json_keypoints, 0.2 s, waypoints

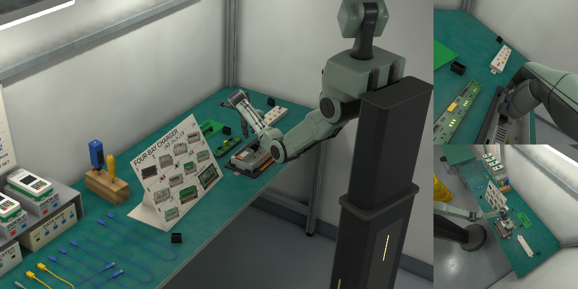R 731 -177 84, 1 -2 -100, 28 -96 2, 17, tips 19 31 149, 20 81 150, 8 52 89, -13 49 80. Base. Camera -993 1283 1428, 68 -50 -53, -59 -81 0
{"arm": {"points": [729.5, -174.3, 204.2, 725.7, -159.2, 83.8, 735.8, -194.7, 84.7], "thumb": [19.1, 30.7, 148.6], "index": [20.1, 81.2, 149.8], "middle": [7.5, 52.3, 89.2], "ring": [-13.5, 48.6, 79.8]}, "base": [0.0, 0.0, 0.000]}

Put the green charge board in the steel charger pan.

{"arm": {"points": [768.8, -130.9, 203.6, 763.8, -114.5, 83.3, 775.2, -150.5, 83.9], "thumb": [19.2, 29.9, 148.5], "index": [19.5, 82.2, 149.7], "middle": [7.4, 52.2, 89.2], "ring": [-13.5, 48.5, 79.5]}}
